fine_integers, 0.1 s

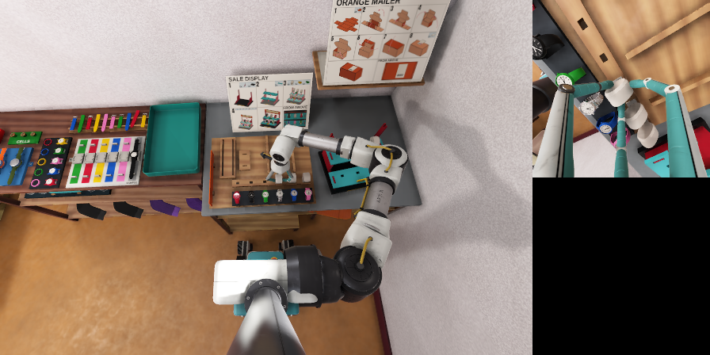R 456 -72 59, 0 0 -100, 52 -85 0, 35, tips 0 -23 199, 21 12 199, -21 13 199. Base. Camera 36 -8 1154, 36 0 -93, -2 -100 0
45586,-7197,5927,30215,8565,23,3503,0,-2335,19868,2082,1211,19903,-2082,1256,19885,0,0,0

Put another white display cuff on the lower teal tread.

45575,-7188,6181,30215,8566,18,2003,0,-1486,19644,1003,584,19542,-954,592,19515,3,-16,0
